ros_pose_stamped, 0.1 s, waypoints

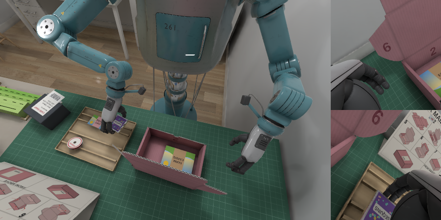R 451 -205 71, 0 -1 -100, 94 -35 0, 66, tips 15 6 124, 21 86 125, 4 87 125. L 520 229 129, -4 -24 -97, -99 14 0, 59, tips 15 -9 124, 21 -84 125, 4 -84 125. Base. Camera 688 26 630, -51 -7 -86, -16 99 1
right_pose: {position: {x: 0.4508, y: -0.2050, z: 0.0705}, orientation: {x: 0.821, y: 0.571, z: -0.003, w: 0.004}}
right_gripper: {position: 0.0656}
right_thumb: {thumb_x: 0.0150, thumb_y: 0.0058, thumb_z: 0.1244}
right_index: {index_x: 0.0210, index_y: 0.0861, index_z: 0.1254}
right_middle: {middle_x: 0.0041, middle_y: 0.0867, middle_z: 0.1251}
left_pose: {position: {x: 0.5201, y: 0.2288, z: 0.1287}, orientation: {x: 0.649, y: -0.750, z: 0.079, w: 0.095}}
left_gripper: {position: 0.0594}
left_thumb: {thumb_x: 0.0152, thumb_y: -0.0095, thumb_z: 0.1244}
left_index: {index_x: 0.0207, index_y: -0.0838, index_z: 0.1250}
left_middle: {middle_x: 0.0039, middle_y: -0.0839, middle_z: 0.1255}
base: {forward: 0.0000, left: 0.0000, turn_left: 0.000}

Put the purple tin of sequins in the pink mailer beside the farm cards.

right_pose: {position: {x: 0.4525, y: -0.2053, z: 0.0776}, orientation: {x: 0.819, y: 0.574, z: -0.004, w: 0.004}}
right_gripper: {position: 0.0508}
right_thumb: {thumb_x: 0.0152, thumb_y: 0.0175, thumb_z: 0.1244}
right_index: {index_x: 0.0209, index_y: 0.0786, index_z: 0.1253}
right_middle: {middle_x: 0.0041, middle_y: 0.0823, middle_z: 0.1244}
left_pose: {position: {x: 0.5202, y: 0.2288, z: 0.1293}, orientation: {x: 0.649, y: -0.751, z: 0.079, w: 0.090}}
left_gripper: {position: 0.0591}
left_thumb: {thumb_x: 0.0152, thumb_y: -0.0092, thumb_z: 0.1244}
left_index: {index_x: 0.0206, index_y: -0.0840, index_z: 0.1250}
left_middle: {middle_x: 0.0040, middle_y: -0.0841, middle_z: 0.1255}
base: {forward: -0.0001, left: 0.0000, turn_left: 0.000}
